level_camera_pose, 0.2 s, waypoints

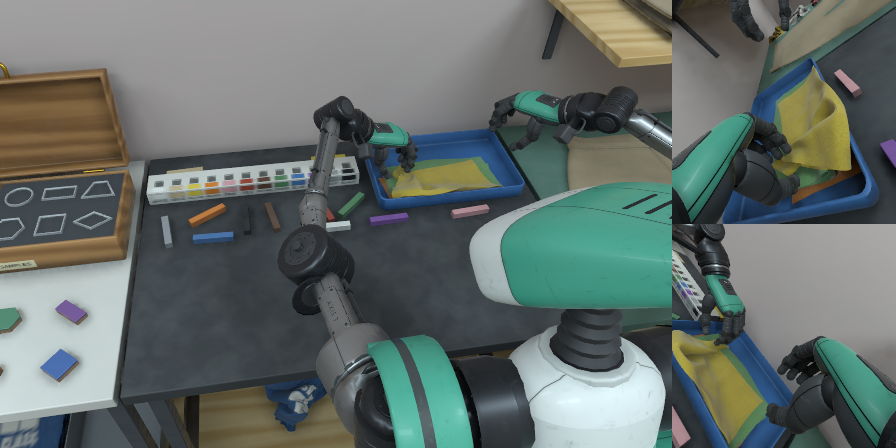R 346 642 879, -25 92 29, -61 -39 69, 40, tips 15 19 124, 21 74 126, 4 74 125, -13 75 122, -27 76 109. L 139 755 903, 19 98 8, -91 21 -35, 29, tips 15 -25 124, 21 -69 125, 4 -69 125, -13 -69 122, -28 -71 109. Base. Camera 1593, 1 72 70, 100 -1 0
R586660470475592529439461569040t500500500i500500500m500500500r500500500l500500500 L535689476519598508409521465029t500500500i500500500m500500500r500500500l500500500 B500500500

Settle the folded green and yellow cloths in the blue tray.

L535690476520598508409521465029l500499500
